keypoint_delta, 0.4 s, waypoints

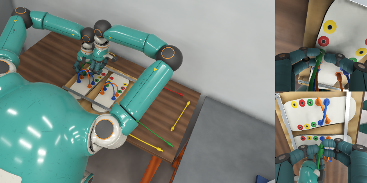R -50 825 799, -1 100 1, -49 0 -87, 6, tips 0 -13 129, 12 10 130, -12 10 130. L -133 941 867, -8 99 -13, 97 5 -22, 6, tips 0 14 128, 12 -10 129, -12 -7 129. Base. Camera 1752, 12 76 64, 99 -15 0

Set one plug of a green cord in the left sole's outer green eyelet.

R500500500497500495503500506t500506496i500495497m500496498 L499498499507501501498501503t500499500i500499501m500498501 B500500500
